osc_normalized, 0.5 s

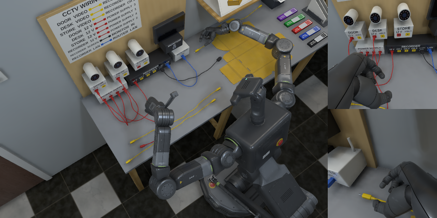R 713 -263 851, 0 71 -71, 100 0 0, 16, tips 15 25 124, 15 68 125, 6 44 74, -10 40 66, -22 39 59. L 466 297 1054, 11 -46 -88, -97 -24 0, 17, tips 15 -25 124, 15 -70 125, 6 -43 74, -10 -40 66, -21 -39 59. Base. Camera -46 664 2246, 36 -27 -89, -65 -76 -3

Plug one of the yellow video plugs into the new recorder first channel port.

[0.001, -0.002, -0.020, 0.000, 0.000, 0.000, 0.67, 0.000, 0.000, 0.000, 0.000, 0.000, 0.000, 0.000, 0.000, 0.000, 0.000, 0.000, 0.000, 0.000, 0.000, 0.000, -0.001, -0.004, 0.002, 0.000, 0.000, 0.000, 0.66, 0.000, 0.000, 0.000, 0.000, 0.000, 0.000, 0.000, 0.000, 0.000, 0.000, 0.000, 0.000, 0.000, 0.000, 0.000, 0.000, 0.000, 0.000]
